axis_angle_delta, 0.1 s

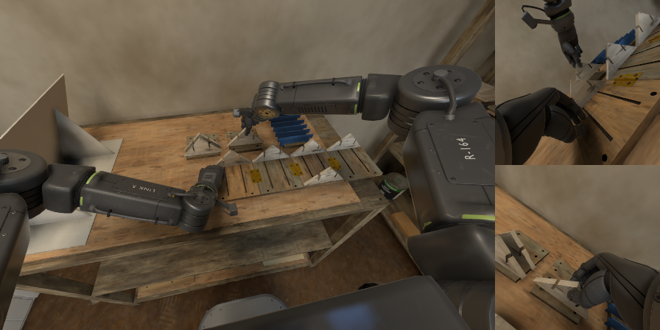R 629 -108 101, 0 17 -99, 100 0 0, 7, tips 13 29 104, 20 49 105, 5 48 105, -8 34 51, -17 33 46. L 483 4 37, 41 -11 -91, -87 24 -42, 6, tips 13 -30 104, 20 -49 105, 6 -49 105, -8 -34 55, -18 -33 50. Base. Head -11 50. Camera 128 -15 526, 63 -12 -77, -19 -98 0

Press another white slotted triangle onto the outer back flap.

right position: -0.6 -1.1 5.1; rotation: 0.04 0.96 0.28 0.1; gripper: 0.0; thumb: 0.1 1.0 -0.3; index: -0.1 -0.5 -0.2; middle: -0.1 -0.5 -0.2; ring: 0.0 0.0 -0.2; little: 0.0 0.0 -0.2
left position: 0.1 0.1 -0.5; rotation: 0.96 0.24 0.17 0.2; gripper: 1.9; thumb: -0.3 1.3 0.2; index: 0.0 0.0 0.0; middle: 0.0 0.0 0.0; little: 0.0 0.1 0.0
base: 0.0 0.0 0.0
